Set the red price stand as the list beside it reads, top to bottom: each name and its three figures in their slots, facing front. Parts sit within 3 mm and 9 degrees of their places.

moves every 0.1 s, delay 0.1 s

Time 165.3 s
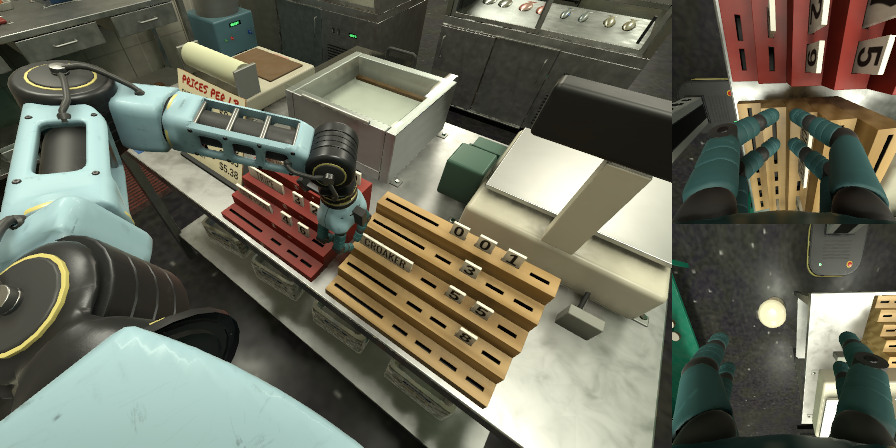C550 R636565228500600500423500564112t519434631i519566631m481566631r481434631e598519162 L514617340511598514563482575008t519513630i519488630m481489630r481511630e433546338 E539550

L561492461500500499500t500502501i500498501m500498501r500502501
L562492462t500501501m500498501
L562492462500500499500i500497501
L562492462500500498500
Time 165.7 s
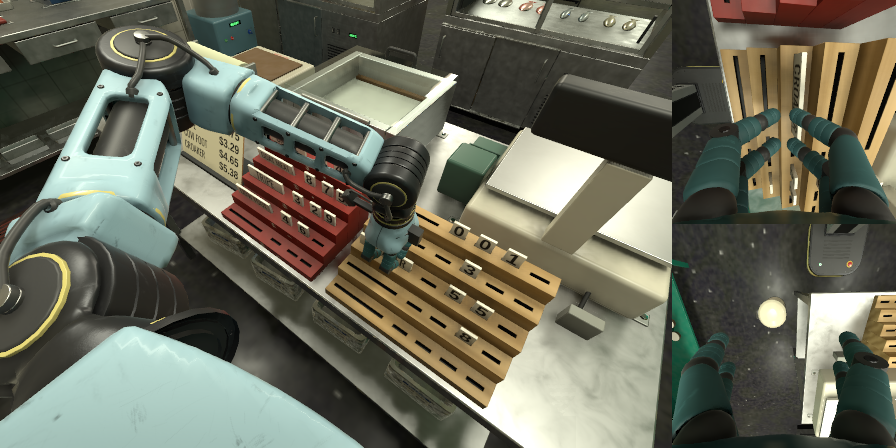C550 R636565228500600500423500564112t519434631i519566631m481566631r481434631e598519162 L533614329511598515563481575010t519513631i519488631m481488631r481512631e457540343 E539550

L561494462501500498500
L557498466e566498490
L551503471e559501487
L539508480500500498500
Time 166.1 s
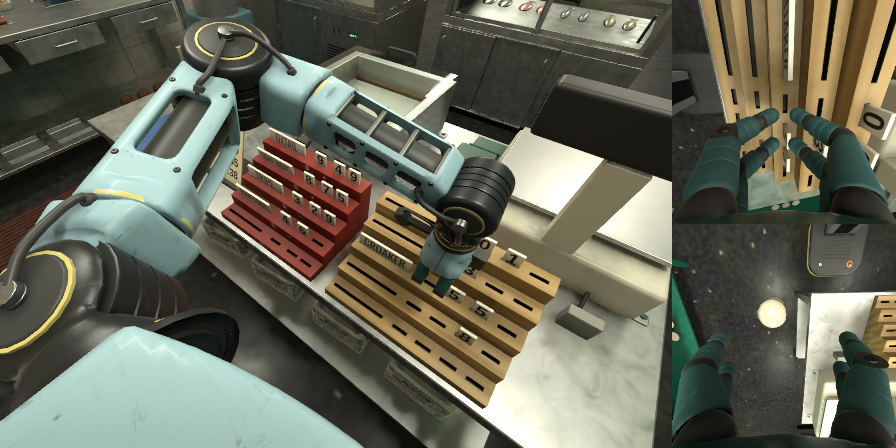C550 R636565228500600500423500564112t519434631i519566631m481566631r481434631e597519162 L552613318511598516563480575010t519513631i519487631m481487631r481513631e478539340 E539550

L525511488
L513509495
hold
hold
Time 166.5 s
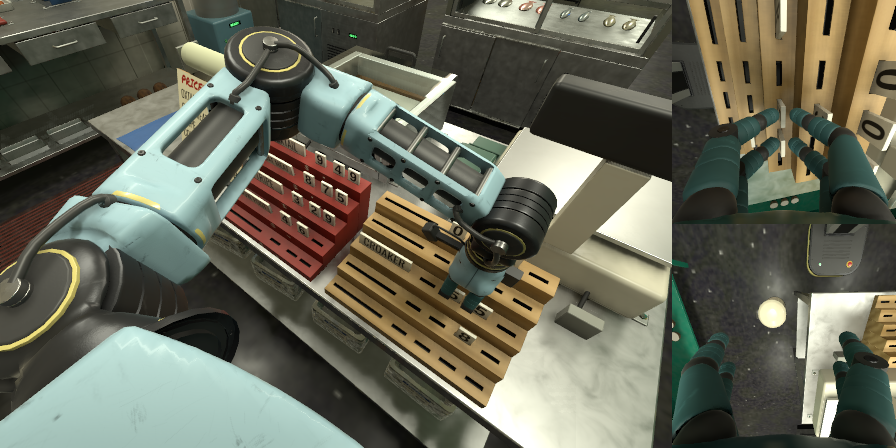C550 R636565228500600500423500564112t519434631i519566631m481566631r481434631e597519162 L558616315512598516563480575010t519513631i519487631m481487631r481513631e485541338 E539550

hold
hold
L499507500
L498514501
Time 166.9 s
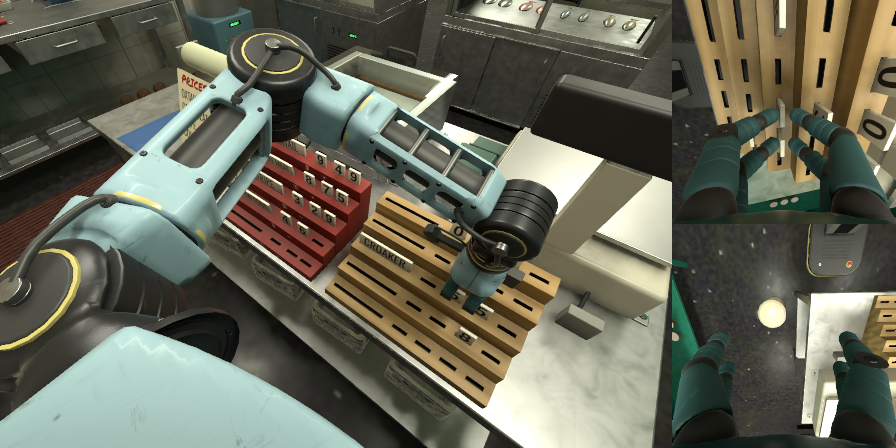C550 R636565228500600500423500564112t519434631i519566631m481566631r481434631e597519162 L559616314513598516563480575010t519513631i519487631m481487631r481513631e485541338 E539550

L498519501
L498518501501500499500
L498513500
hold
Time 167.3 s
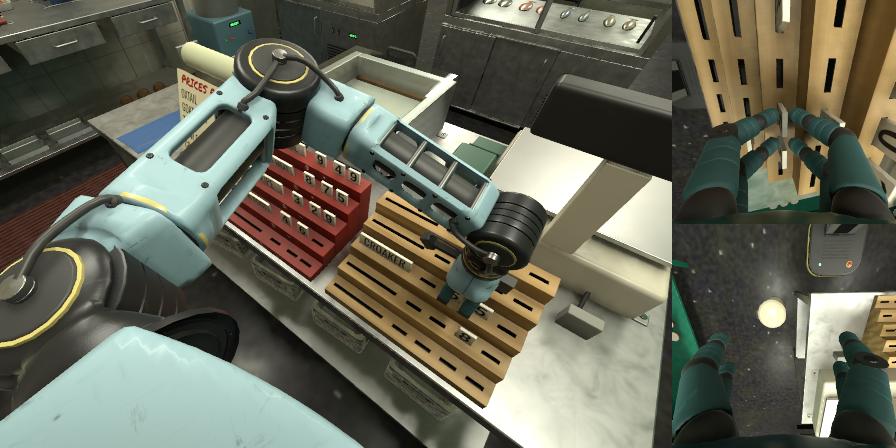C550 R636565228500600500423500564112t519434631i519566631m481566631r481434631e597519162 L559622315513598516563479575010t519513631i519487631m481487631r481513631e486544338 E539550

hold
Lt500494499i500504500m500504500r500496500
Lt500494499
L498500500t500495500m500505500r500496500
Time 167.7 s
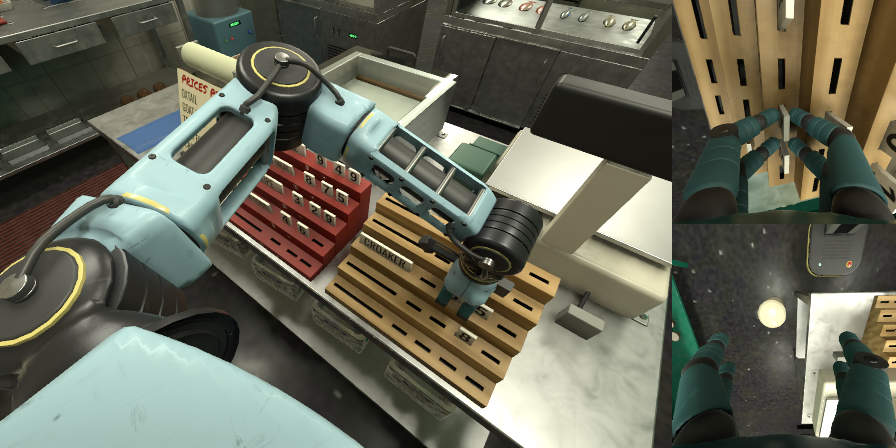C550 R636565228500600500423500564112t519434631i519566631m481566631r481434631e598519162 L559623315513598517563479575006t519511631i519488631m481489631r481512631e486544338 E539550

Lt500501500i500499500m500505500r500496500
Lt500501500m500505500r500496500
Lr500496500
Lt500496499i500505498m500503498r500497498
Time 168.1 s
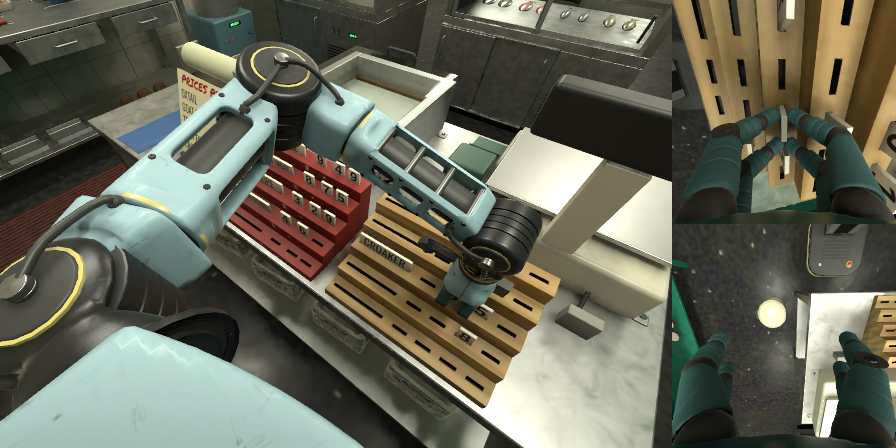C550 R636565228500600500423500564112t519434631i519566631m481566631r481434631e598519162 L558623315513598517563479575006t519510631i519488631m481493631r481508631e486544338 E539550

Lt500491496i500513495m500510494r500490494
Lt500487494i500519491m500517490r500483490
Lt500488494i500519491m500517490r500483491
hold
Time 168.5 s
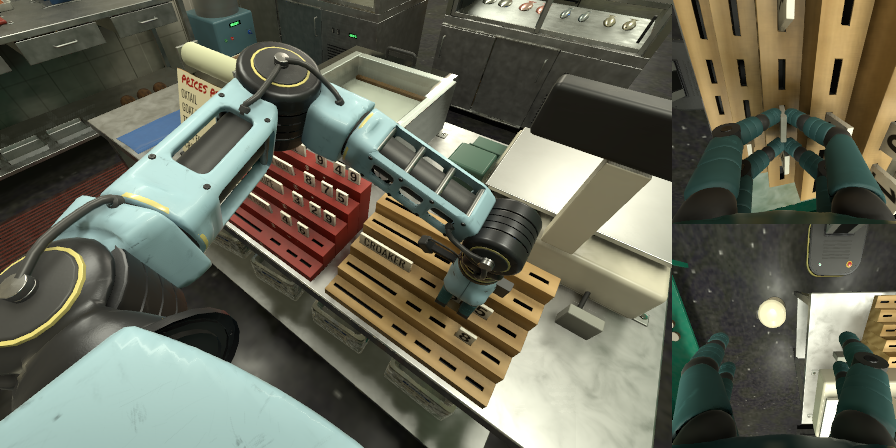C550 R636565228500600500423500564112t519434631i519566631m481566631r481434631e597519162 L558623315513598517563479575001t519507630i519490630m481495630r481506630e486545338 E539550

Lm500516491
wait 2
L499498499
L498490499
L495481499
L485477502500500501500
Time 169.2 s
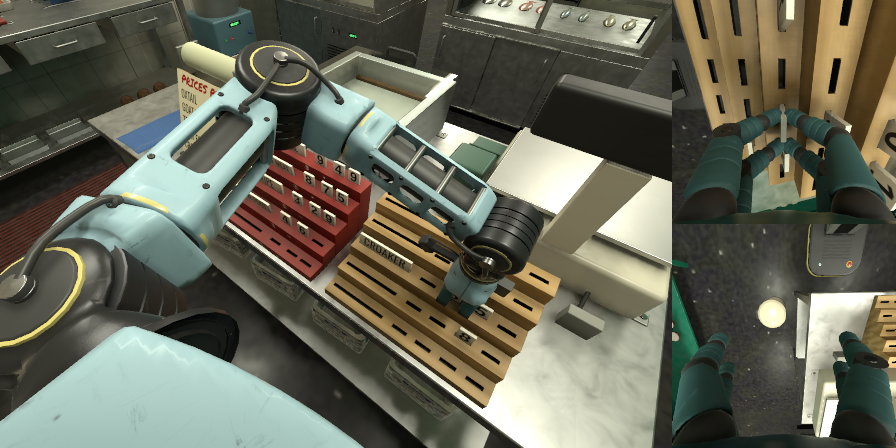C550 R636565228500600500423500564112t519434631i519566631m481566631r481434631e597519162 L558621314514598517562478575000t519507630i519491630m481495630r481506630e486543338 E539550

L473480507500500502500
L458487516500500503500
L447493524500500504500
L440499531500499505500e444496509
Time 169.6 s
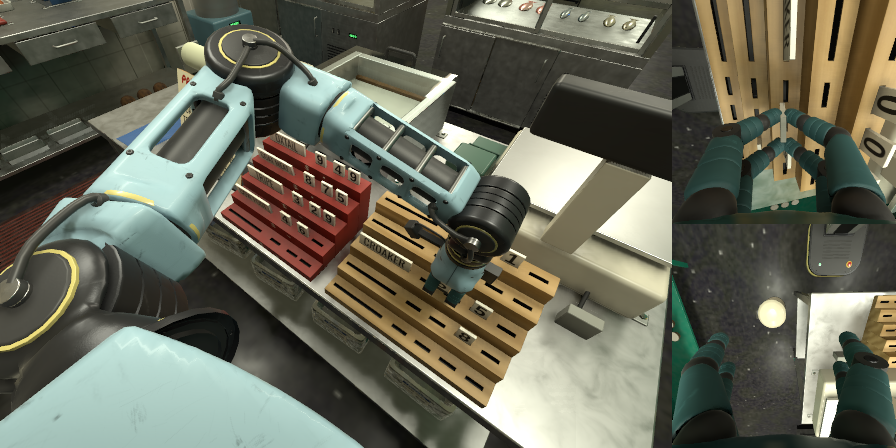C550 R636565228500600500423500564112t519434631i519566631m481566631r481434631e597519162 L548616319511598517563480575000t519507630i519491630m481495630r481506630e475541342 E539550

L437503535499499506500e440499506
L436505536499499506500e437502502
L436506536500500506500e435505498
L436507536500500506500e437507493
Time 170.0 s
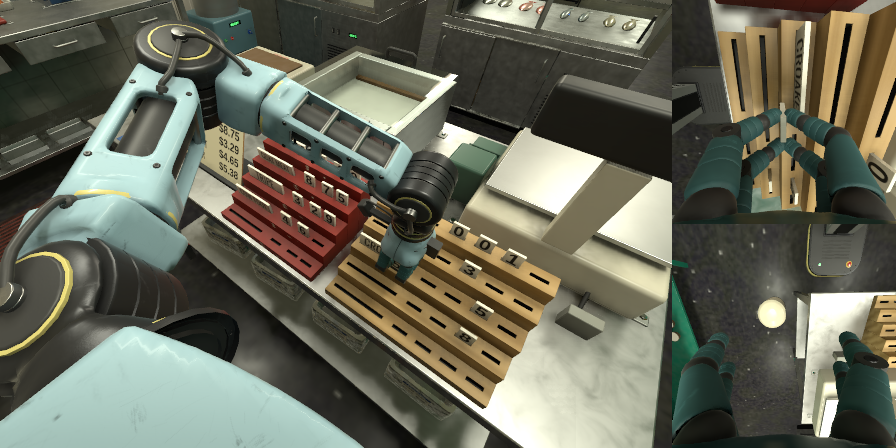C550 R636565228500600500423500564112t519434631i519566631m481566631r481434631e598519162 L529617330506598516563483576000t519507630i519491630m481495630r481506630e455541343 E539550

L436507537500500506500
L436508537500499506500
L437509537500499505500
L443513534500499505500
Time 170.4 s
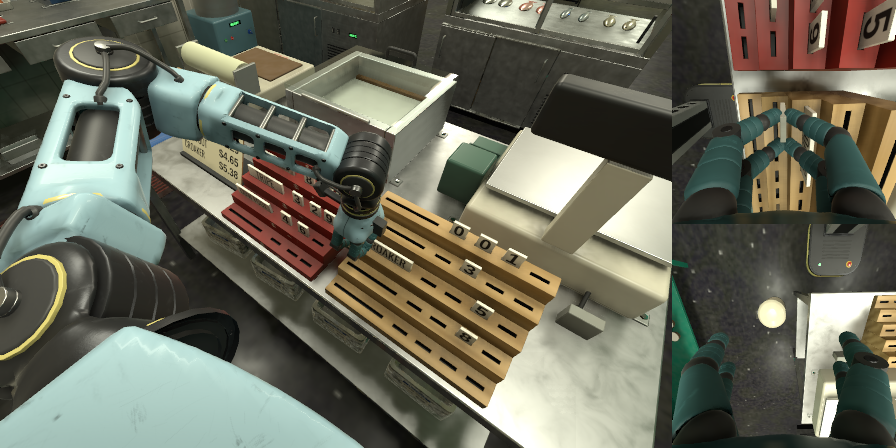C550 R636564228500600500423500564112t519434631i519566631m481566631r481434631e598519162 L509619342501599516564487576000t519507630i519491630m481495630r481506630e435544339 E539550

L451516531501500505500
L465518523
L478517517501500503500
L489512509
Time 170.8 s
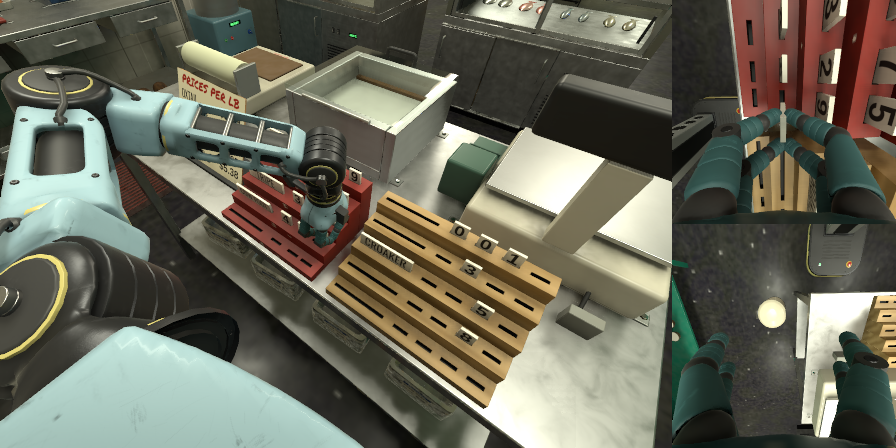C550 R636564228500600500423500564112t519434631i519566631m481566631r481434631e598519162 L498623351497599516564489576000t519507630i519491630m481495630r481506630e426548335 E539550

hold
hold
hold
hold
L499501500500500501500
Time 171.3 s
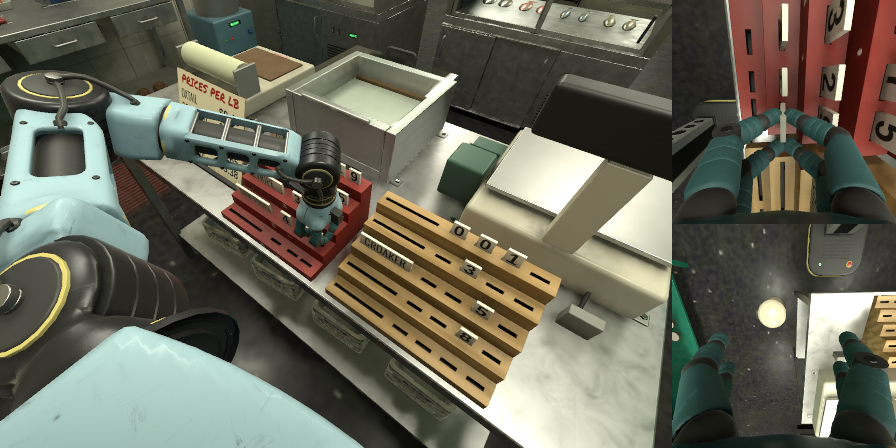C550 R636564228500600500423500564112t519434631i519566631m481566631r481434631e598519162 L496625352496598517564489576000t519507630i519491630m481495630r481506630e425549334 E539550

L499503500499500501500
L500505500
L500505499
L500506499498500499500
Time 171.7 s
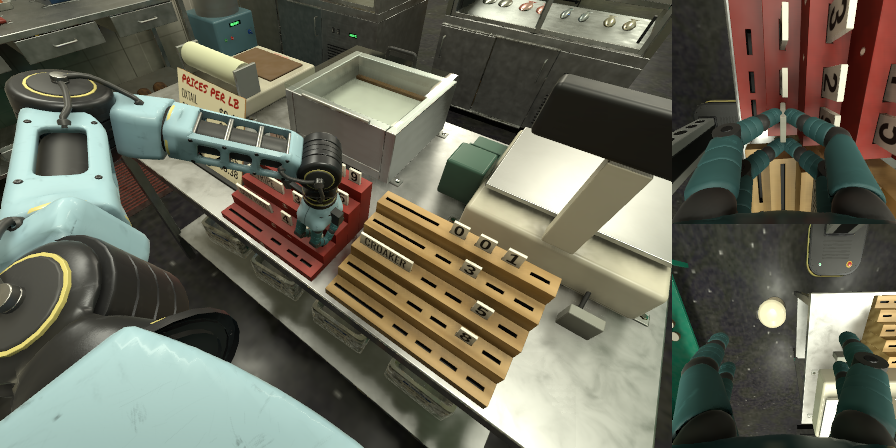C550 R636564228500600500423500564112t519434631i519566631m481566631r481434631e598519162 L496627352495599516564491576000t519507630i519491630m481495630r481506630e426549335 E539550

L499506500496500496500
L497506501494501493500
L496506501493501491500
L496505502494501492500
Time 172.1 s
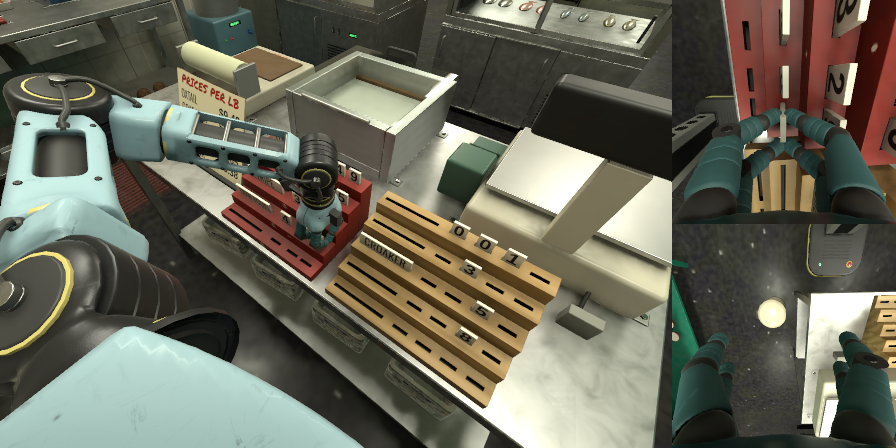C550 R636564228500600500423500564112t519434631i519566631m481566631r481434631e598519162 L496629353501599511564491576000t519507630i519491630m481495630r481506630e424550334 E539550

L497504501496500494500
L498502501
hold
hold
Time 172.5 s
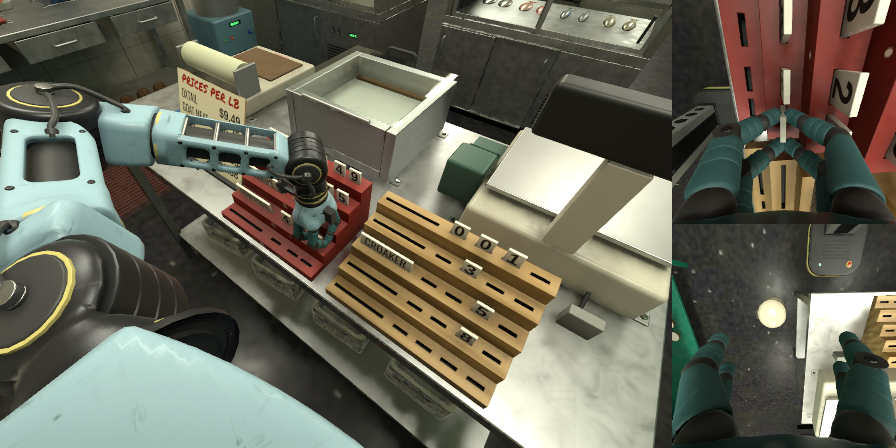C550 R636564228500600500423500564112t519434631i519566631m481566631r481434631e598519162 L495630353506600507564491576000t519507630i519491630m481495630r481506630e422551332 E539550

hold
L499499499t500493497i500513494m500512494r500488494
L499499499501500499500t500498499i500504498m500503498r500497498
L499497499504500497500t500501500i500499500m500499500r500501500
L498495498506500496500t500503500i500497500m500497500r500503500
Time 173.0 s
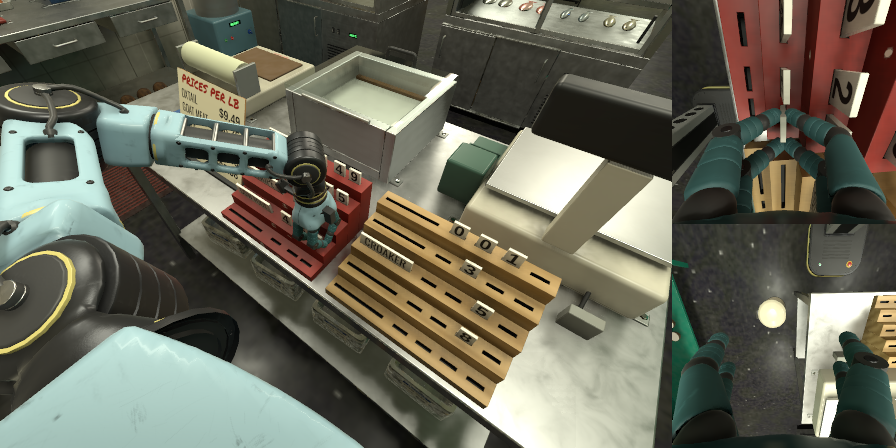C550 R636564228500600500423500564112t519434631i519566631m481566631r481434631e598519162 L495630353507599508564489576003t519508630i519489631m481494630r481507630e421551332 E539550

L498490498505500496500t500505500i500495500m500494500r500506500
L499484496t500507500i500493500m500492500r500507500
L505477493i500496501m500493501r500506501
L514472487501500499500t500500501i500501501m500498501r500501501
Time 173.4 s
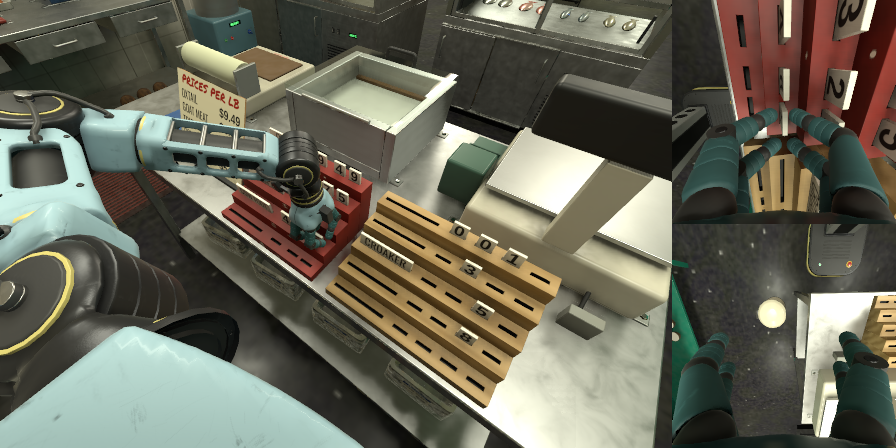C550 R636564228500600500423500564112t519434631i519566631m481566631r481434631e598519162 L495627353510599512563484576013t519514630i519484631m481488630r481512630e418552330 E539550

L530471482m500500501
L544472478502500499500i500503500
L555475476502500499500t500499500
L561479476
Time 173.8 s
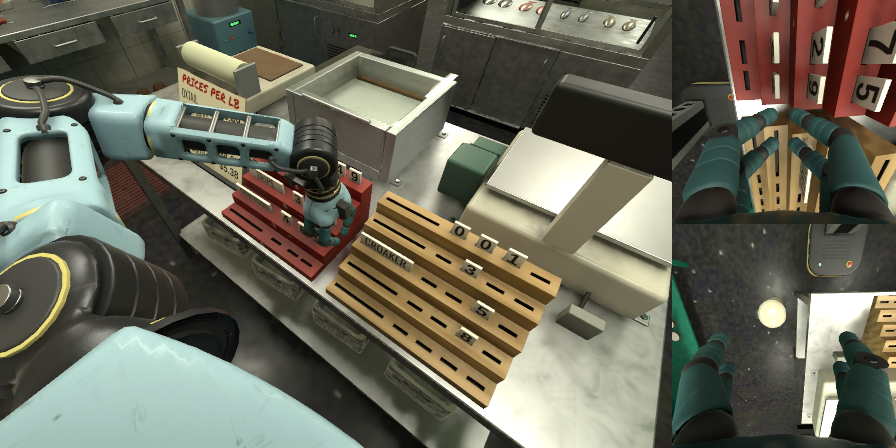C550 R636564228500600500423500564112t519434631i519566631m481566631r481434631e598519162 L505618347511598514563482576011t519513631i519486631m481487631r481513631e422549333 E539550

L560487478502500498500r500501500
L554494482e556485519
L540502488
L526507494
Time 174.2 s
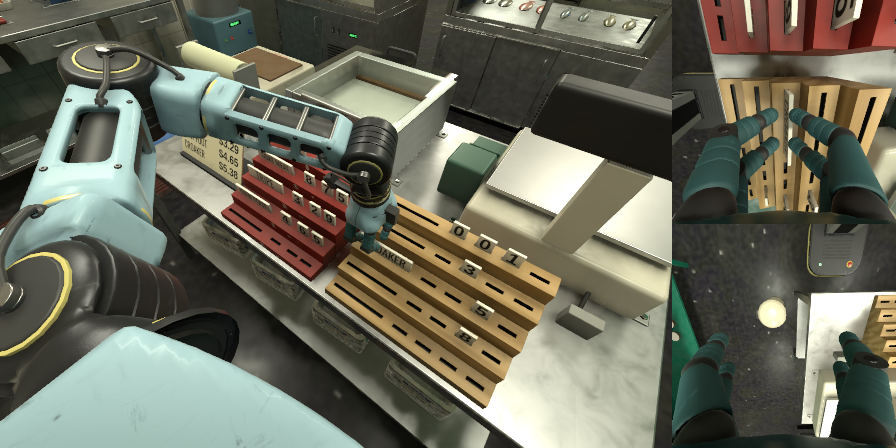C550 R636565228500600500423500564112t519434631i519566631m481566631r481434631e598519162 L525614340512598516563480575010t519513631i519486631m481487631r481513631e444543342 E539550

L513507497
hold
hold
hold
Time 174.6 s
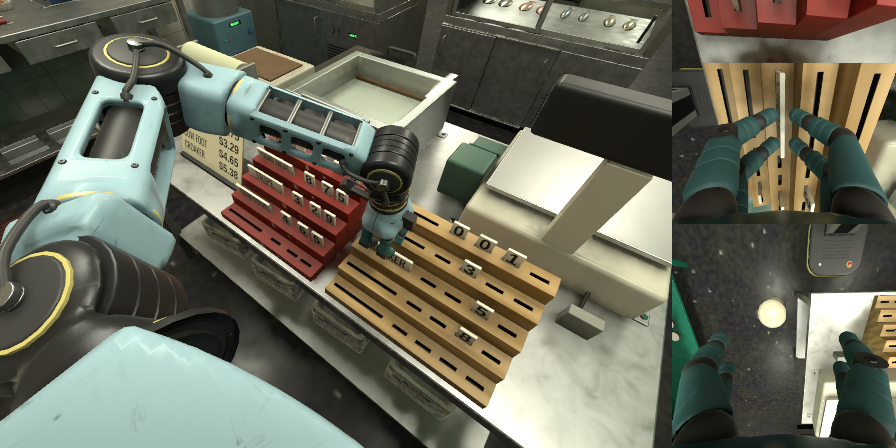C550 R636564228500600500423500564112t519434631i519566631m481566631r481434631e598519162 L528616339513598516563480575010t519513631i519486631m481487631r481513631e448543342 E539550

L499500500
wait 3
L498500500
hold
hold
L499499500
L499499500
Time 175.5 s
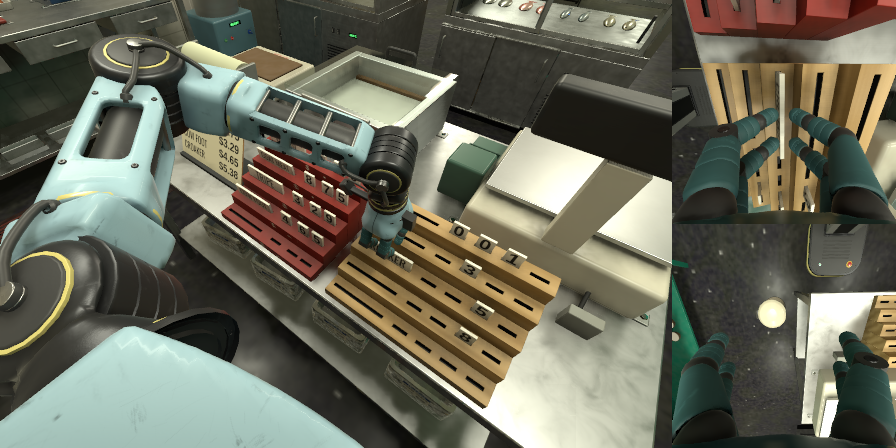C550 R636564228500600500423500564112t519434631i519566631m481566631r481434631e598519162 L528616340513598516563480575010t519513631i519486631m481487631r481513631e448543342 E539550

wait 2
L498507500501500500500
L498515499
L498521499
L499522500
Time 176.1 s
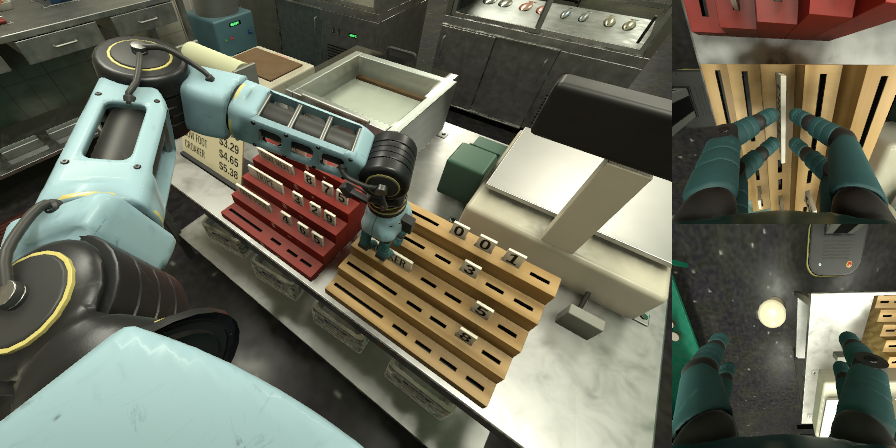C550 R636564228500600500423500564112t519434631i519566631m481566631r481434631e598519162 L528619340513598517563479575010t519513631i519486631m481487631r481513631e448544343 E539550

L499516499
L499509499
hold
Lt500495500i500505500m500505500r500496501
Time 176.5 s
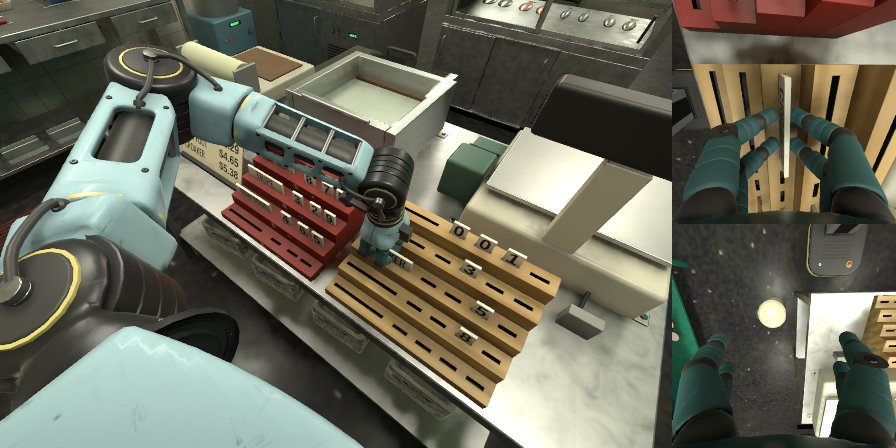C550 R636564228500600500423500564112t519434631i519566631m481566631r481434631e598519162 L528623340513598517563479575010t519512631i519486631m481487631r481513631e449546343 E539550

hold
Li500505500m500505500r500496500
Lt500501500m500501500r500494500
Lt500497499i500505498m500505498r500495498
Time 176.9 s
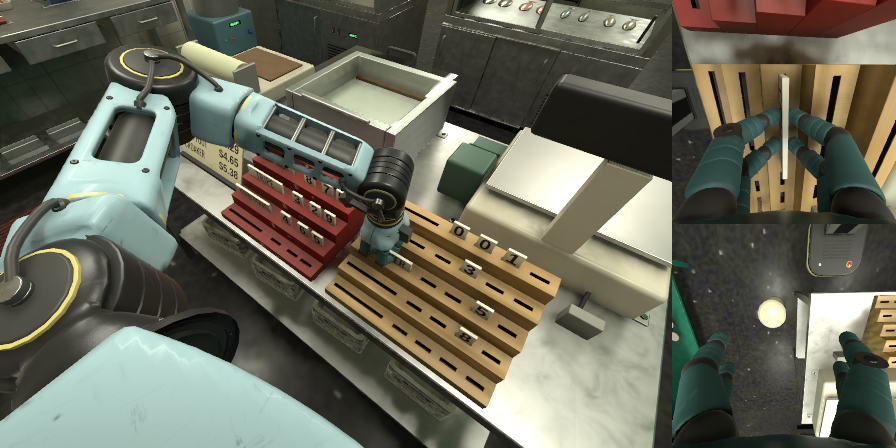C550 R636565228500600500423500564112t519434631i519566631m481566631r481434631e598519162 L528623340513598517563479575004t519509631i519490632m481490632r481510632e449546343 E539550

Lt500492496i500512494m500512494r500488494
Lt500487494i500519490m500519490r500482490
Lt500487494i500520490m500520490r500481490
Li500519490
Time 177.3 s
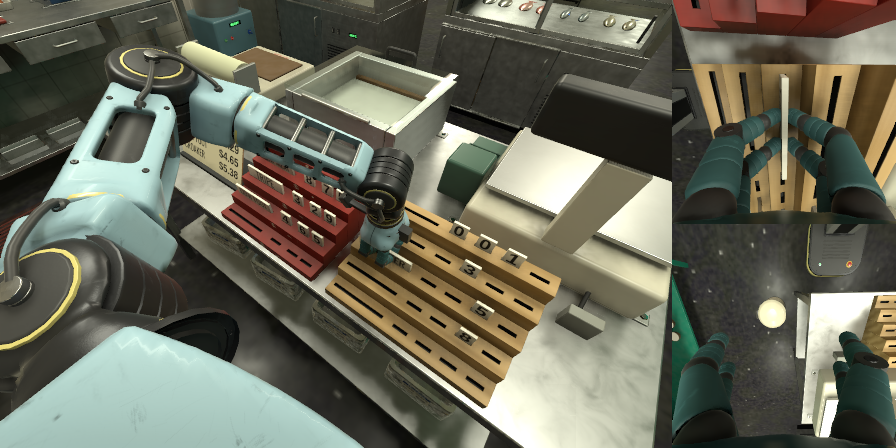C550 R636564228500600500423500564112t519434631i519566631m481566631r481434631e598519162 L528624340513598517563479575000t519508630i519491631m481491631r481508631e449546343 E539550

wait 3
L499497500
L498486498
L496474497
L489466496
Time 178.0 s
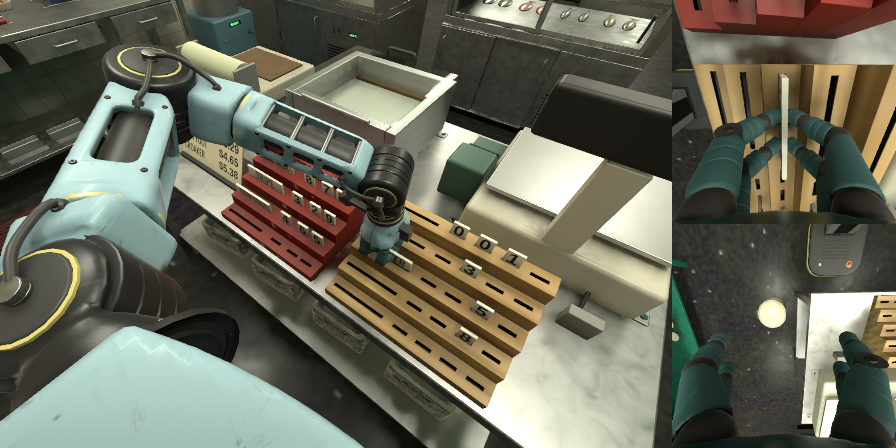C550 R636564228500600500423500564112t519434631i519566631m481566631r481434631e598519162 L528621340513598517563479575000t519508630i519491631m481491631r481508631e449546343 E539550

L479465497
L463472503499500501500
L448481512
L438492521499500502500
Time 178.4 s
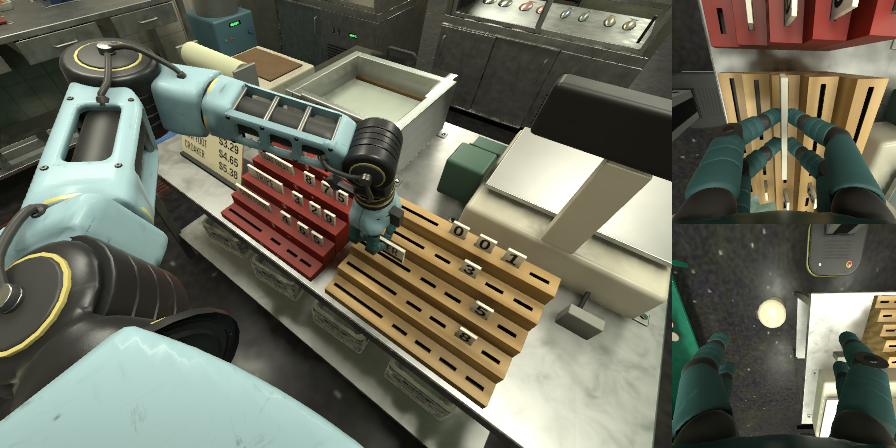C550 R636565228500600500423500564112t519434631i519566631m481566631r481434631e598519162 L519611340513598517563479575000t519508630i519491631m481491631r481508631e436544340 E539550

L434502526499500502500
L433508529499500503500
L434512530
L434513531499499503500
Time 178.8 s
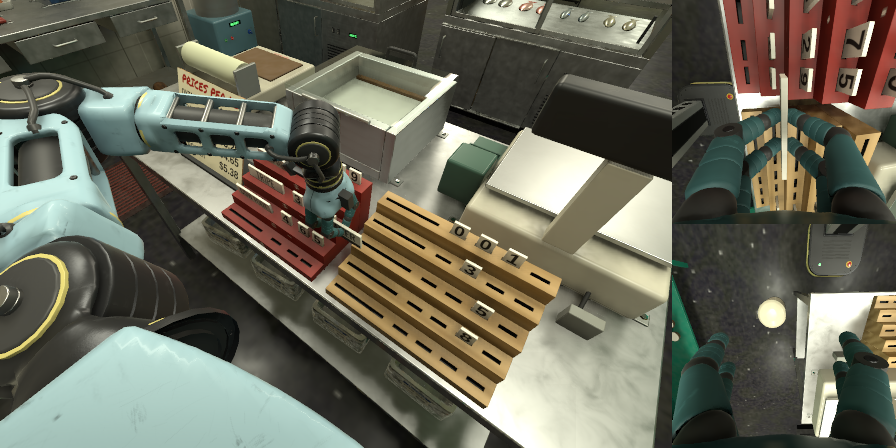C550 R636564228500600500423500564112t519434631i519566631m481566631r481434631e598519162 L499612350511598515563481575000t519508630i519491631m481491631r481508631e417550329 E539550

L434514531499499503500
L433514531
L433514531499500503500e473516464
L433514531
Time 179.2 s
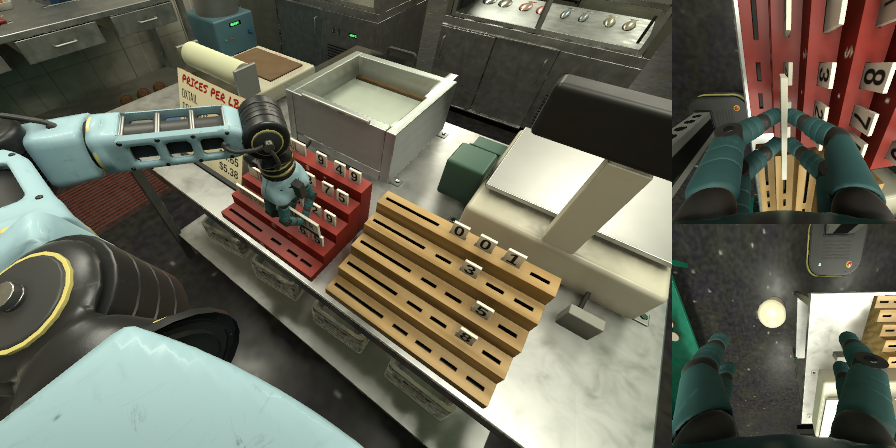C550 R636564228500600500423500564112t519434631i519566631m481566631r481434631e598519162 L478616360509599514563483576000t519508630i519491631m481491631r481508631e406555317 E539550

L434515531499500503500
L435517531
L437520531
L444525529500500503500e496504492
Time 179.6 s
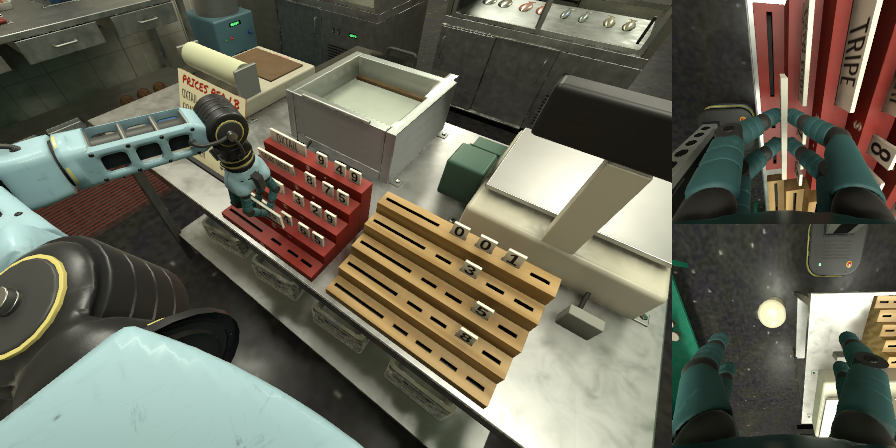C550 R636565228500600500423500564112t519434631i519566631m481566631r481434631e598519162 L459622371507599513564486576000t519508630i519491631m481491631r481508631e401558310 E539550

L455529526
L470528519
L483524513500499502500
L493515507
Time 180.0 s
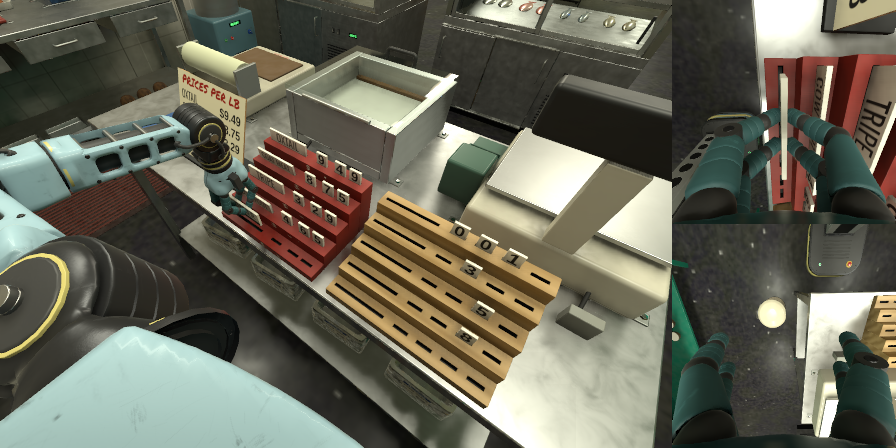C550 R636564228500600500423500564112t519434631i519566631m481566631r481434631e598519162 L448630378505599512564487576000t519508630i519491631m481491631r481508631e402559310 E539550

hold
hold
L499500499
hold
hold
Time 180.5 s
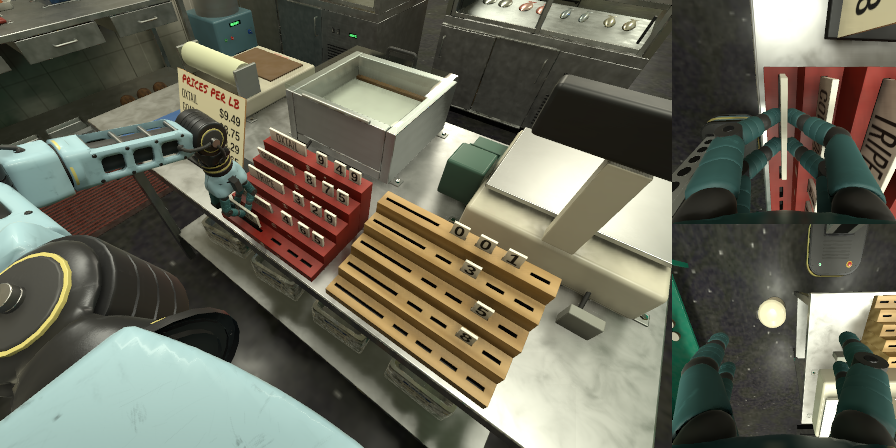C550 R636564228500600500423500564112t519434631i519566631m481566631r481434631e598519162 L447632379504599512563488576000t519508630i519491631m481491631r481508631e402558311 E539550

hold
hold
hold
L501499498
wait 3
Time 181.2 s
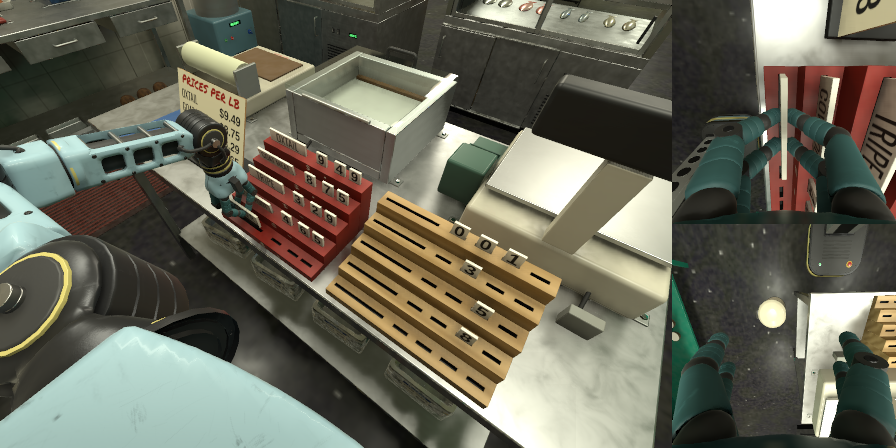C550 R636564228500600500423500564112t519434631i519566631m481566631r481434631e598519162 L447632379504599512563488576000t519508630i519491631m481491631r481508631e402558311 E539550

hold
L500501499
L499503499500501500500
L499505499
L499506498
L499507498501501500500
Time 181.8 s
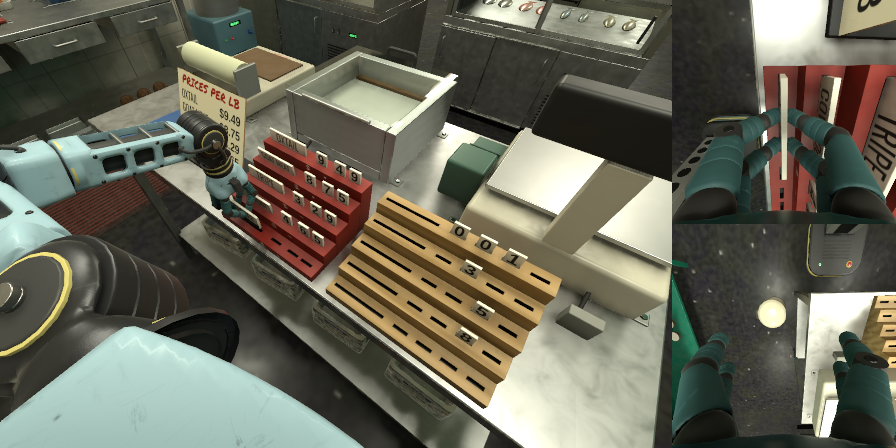C550 R636564228500600500423500564112t519434631i519566631m481566631r481434631e598519162 L447633379504599512564488576000t519508630i519491631m481491631r481508631e402558312 E539550

L500507498
L501507498500501499500
L501506498499500498500
L500507499499500497500
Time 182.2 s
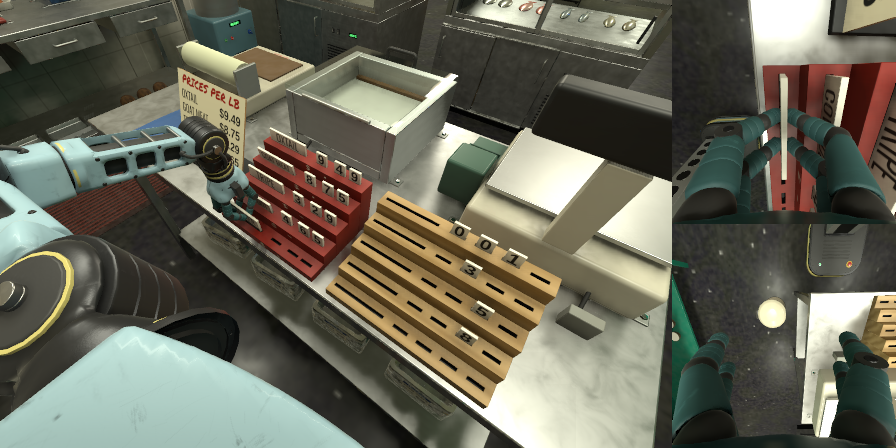C550 R636564228500600500423500564112t519434631i519566631m481566631r481434631e598519162 L447636378504599513565487575000t519508630i519491631m481491631r481508631e402558312 E539550

L499507500499500497500
L498507500500500497500
L499504499500500497500
L499502499
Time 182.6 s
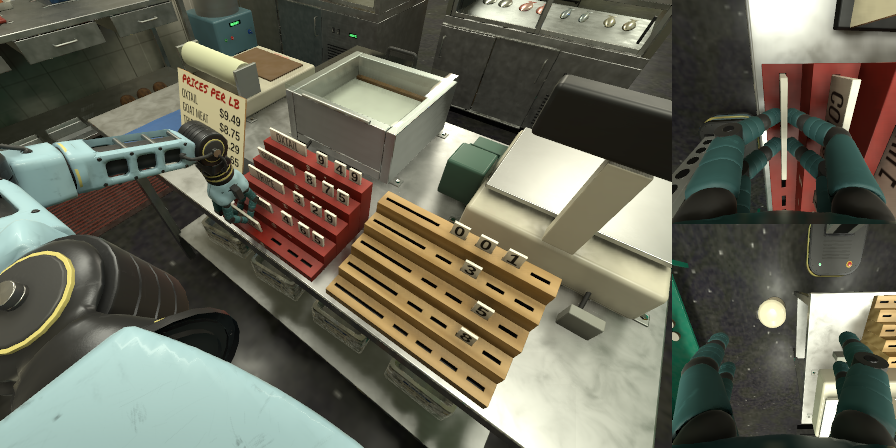C550 R636564228500600500423500564112t519434631i519566631m481566631r481434631e598519162 L447638378507599511564487575000t519508630i519491631m481491631r481508631e403558312 E539550

hold
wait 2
Lt500494497i500511495m500511495r500489495
L499499499501500499500t500499500i500501500m500501500r500499500
L499497498503500497500t500502500i500498500m500498500r500502500
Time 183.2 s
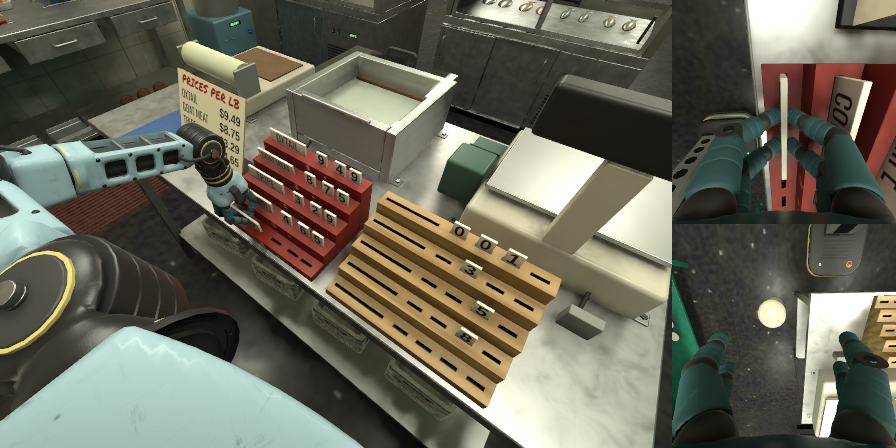C550 R636565228500600500423500564112t519434631i519566631m481566631r481434631e598519162 L447639378509599511564485576001t519508630i519491631m481491631r481508631e402558312 E539550

L499495498505500496500t500504500i500496500m500496500r500504500
L499489498505500496500t500507499i500494499m500494499r500507499
L500484496t500507500
L506478490t500504501m500496500
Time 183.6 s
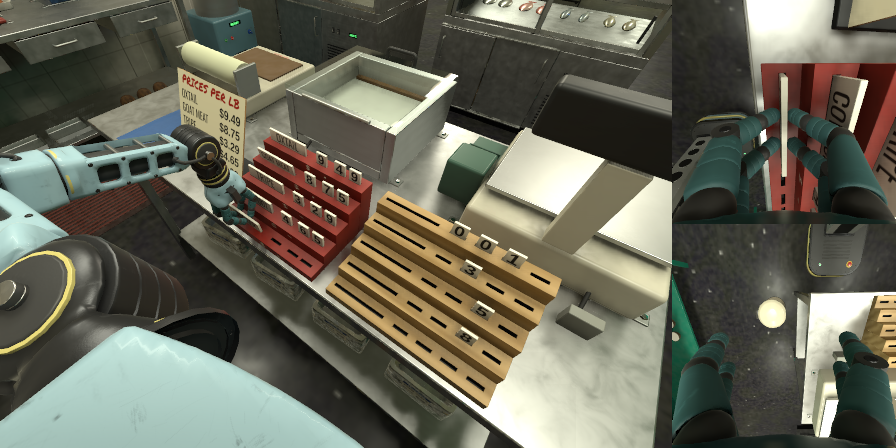C550 R636564228500600500423500564112t519434631i519566631m481566631r481434631e598519162 L447637378512598515563480575008t519512630i519487631m481488631r481512631e401559309 E539550

L515475483i500499500r500502500
L530476474
L543479468t500497500i500503500m500503500r500497500e500501499
L554483464t500496499i500505499m500506499r500495499e504499508
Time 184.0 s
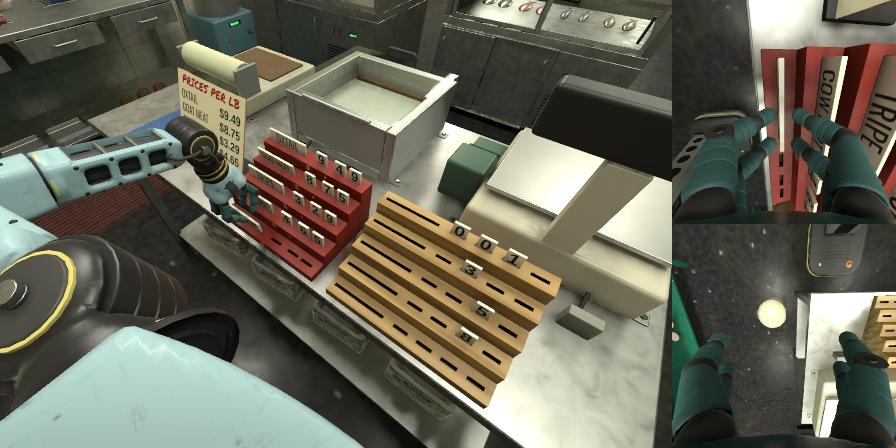C550 R636564228500600500423500564112t519434631i519566631m481566631r481434631e598519162 L453629373513598517563479575016t519516631i519484631m481484631r481516631e399559305 E539550

L559487463t500498500i500503500m500503500r500497500e508498516
L562489463t500495498i500505498m500506498r500495498
L562490463t500501500i500499500m500499500r500501500
L563490463t500501500i500499501r500501501
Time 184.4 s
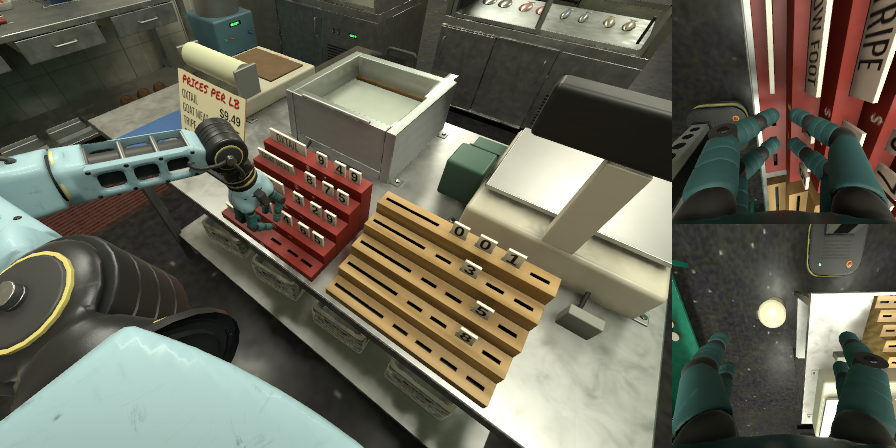C550 R636565228500600500423500564112t519434631i519566631m481566631r481434631e598519162 L471625362513598517563479575007t519511630i519488630m481489630r481512630e402558311 E539550

L562490463t500502501
L563491462
L563491462
L563491462499500500500m500500501e553481546
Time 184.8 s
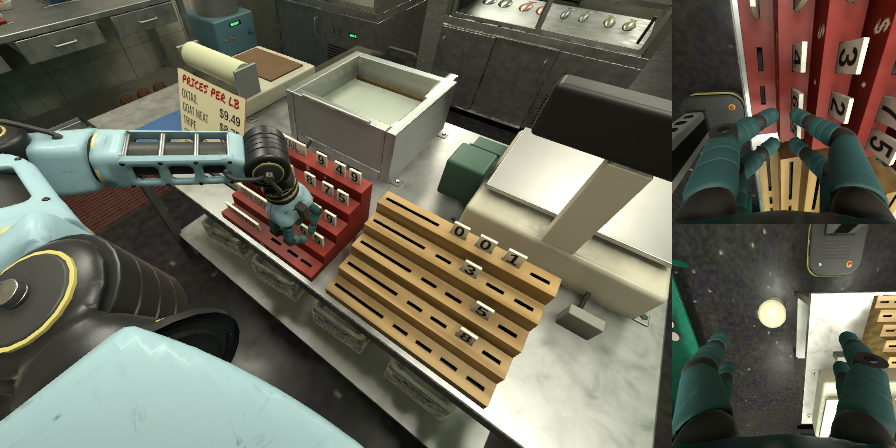C550 R636565228500600500423500564112t519434631i519566631m481566631r481434631e598519162 L491622350513598517563479575010t519513631i519487631m481487630r481513631e413553325 E539550

L563490463e559479545
L562490464
L562490464
L562490463
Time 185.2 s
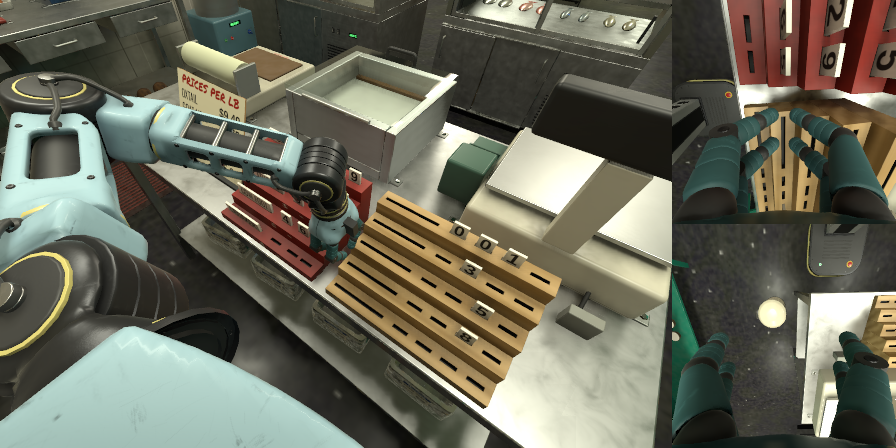C550 R636564228500600500423500564112t519434631i519566631m481566631r481434631e598519162 L508619339512598517563479575010t519513631i519487631m481487631r481513631e427548335 E539550

L563490462
L563490463
L563491463e578488506
L563490463
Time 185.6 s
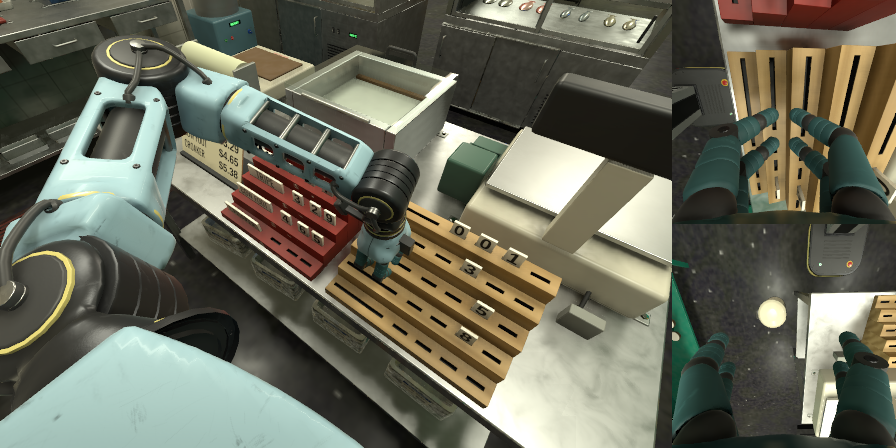C550 R636564228500600500423500564112t519434631i519566631m481566631r481434631e598519162 L528616328512598517563480575010t519513631i519487631m481487631r481513631e451543343 E539550

L563491463
L564491463
L563493464
L559497467
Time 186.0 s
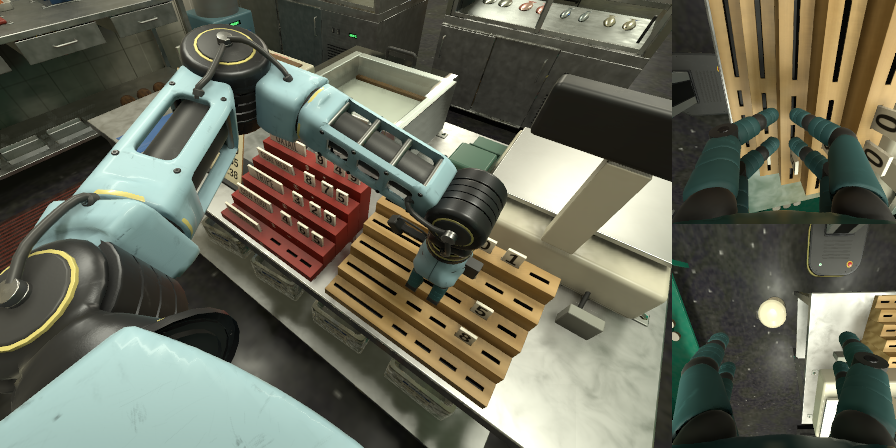C550 R636565228500600500423500564112t519434631i519566631m481566631r481434631e598519162 L548614316512598517563480575010t519513631i519487631m481487631r481513631e475541341 E539550

L552502472
L539507481
L526510490
L513508497
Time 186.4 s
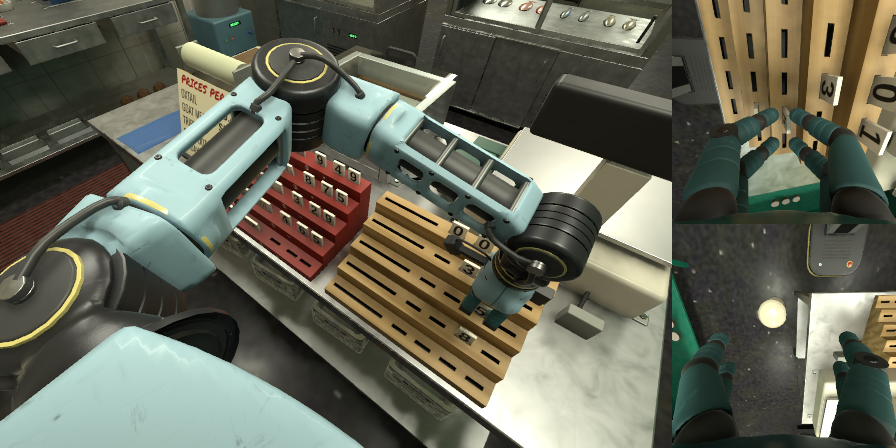C550 R636565228500600500423500564112t519434631i519566631m481566631r481434631e597519162 L566615306512598516563480575010t519513631i519487631m481487631r481513631e495544334 E539550

hold
L501502500
hold
hold
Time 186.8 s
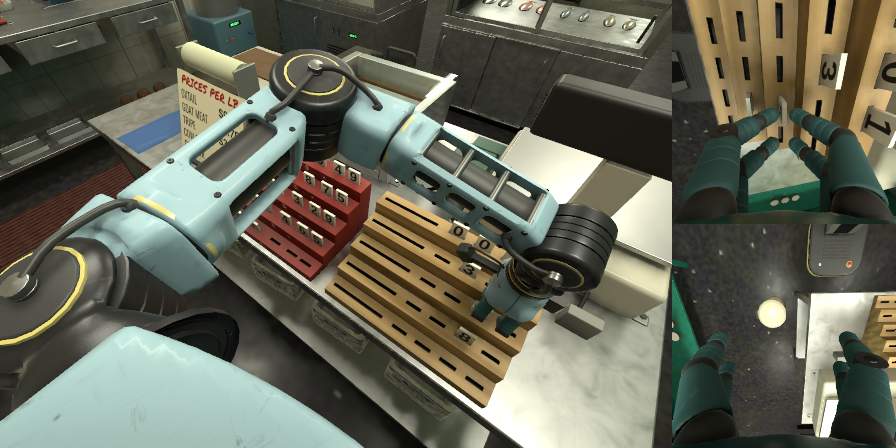C550 R636565228500600500423500564112t519434631i519566631m481566631r481434631e597519162 L569616306513598516563480575010t519513631i519487631m481487631r481513631e496544333 E539550

hold
hold
hold
L497499501
hold
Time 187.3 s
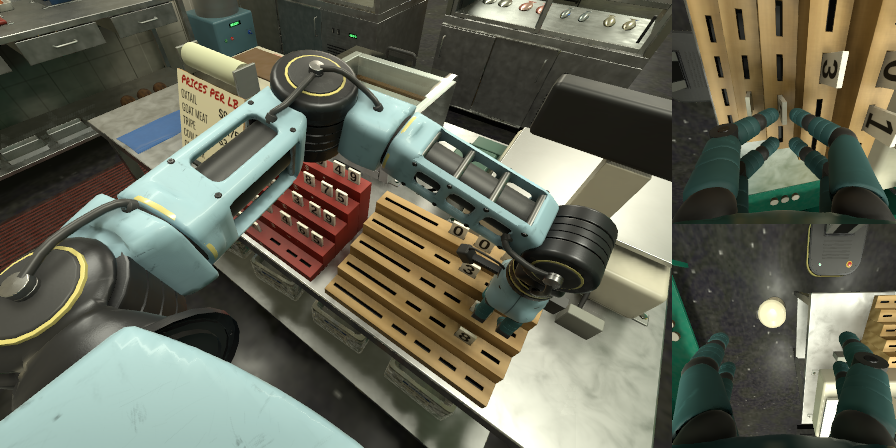C550 R636565228500600500423500564112t519434631i519566631m481566631r481434631e597519162 L569617305513598516563479575010t519513631i519487631m481487631r481513631e496545333 E539550

L497499501
hold
hold
hold
L499506501
